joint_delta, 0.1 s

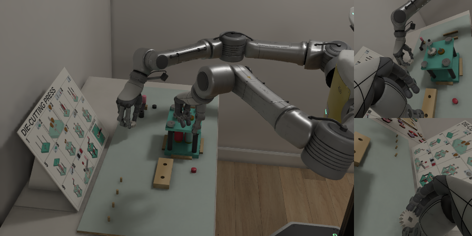R joints 86 27 -71 53 103 -56 -26, 821 -11 70, 1 -1 -100, 44 90 0, 28, tips 15 28 134, 26 72 135, 7 72 135, -12 47 60. L joints 89 83 -69 119 106 -56 7, 597 238 230, 0 -1 -100, -63 78 0, 30, tips 15 -28 134, 26 -73 135, 7 -74 135, -11 -44 71. Torso joints 586. Base. Camera 561 1414 958, 6 -86 -51, -99 -10 5

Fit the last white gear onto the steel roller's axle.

R505554510611524475498485t501513496i499493498m500494498r500500500 L496501498503495505501500t500500500i500500500m500500500r500500500 T504 B500500500
